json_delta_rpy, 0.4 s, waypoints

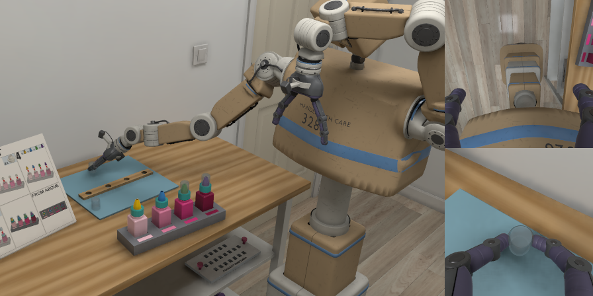R 352 -814 37, 37 -63 -68, -86 -50 0, 22, tips 0 -18 145, 0 21 146. L 283 19 469, 0 0 -100, 0 -100 0, 126, tips 0 75 146, 0 -74 147. Base. Camera 1278 678 973, -66 -61 -44, -70 71 7

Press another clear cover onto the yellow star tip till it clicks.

{"right": {"position": {"x": 15.8, "y": 49.9, "z": 28.4}, "rotation": {"roll": 0.1, "pitch": 0.2, "yaw": 5.6}, "grip": 0.06, "thumb": {"thumb_x": 0.0, "thumb_y": 23.9, "thumb_z": -10.9}, "index": {"index_x": 0.0, "index_y": -37.1, "index_z": -20.0}}, "left": {"position": {"x": 0.1, "y": 0.2, "z": 0.0}}}
